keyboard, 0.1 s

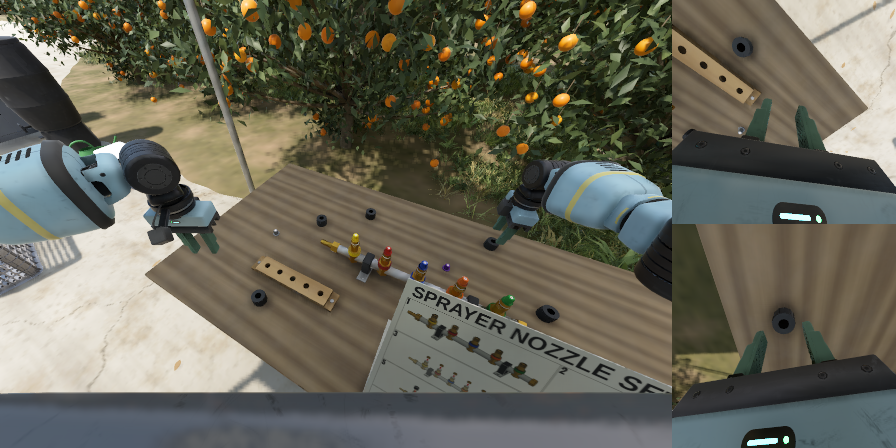R 496 508 450, -1 100 1, -32 0 -95, 50. L -300 405 317, 0 100 0, -100 0 1, 34. Base. Camera 573, 0 72 69, 100 0 0

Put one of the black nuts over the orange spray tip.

R> f2
